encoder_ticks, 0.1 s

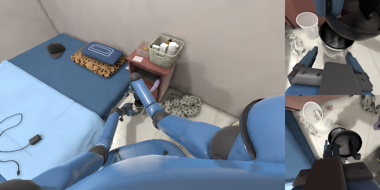R joints -15 29 68 0 -98 60, 590 -76 217, -1 0 -100, -71 -70 0, 7. L joints -17 14 57 50 -44 -73, 551 -55 105, 35 -66 -66, -88 -47 0, 94. Torso joints 70. Camera 100 -16 983, 54 -12 -83, -22 -98 0
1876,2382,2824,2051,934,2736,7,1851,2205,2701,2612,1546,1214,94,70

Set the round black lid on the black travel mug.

1875,2410,2779,2047,955,2732,0,1849,2206,2697,2613,1550,1211,94,69
